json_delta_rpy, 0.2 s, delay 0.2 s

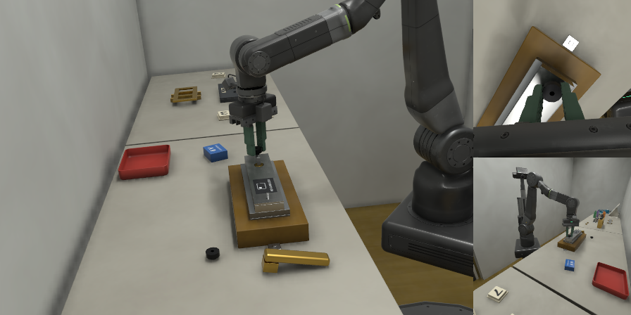R 408 300 949, 0 0 -100, -17 -99 0, 24. Base. Camera -264 1185 1394, 59 -71 -39, -79 -61 -9

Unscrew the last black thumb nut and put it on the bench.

{"arm": {"grip": 0.00}}
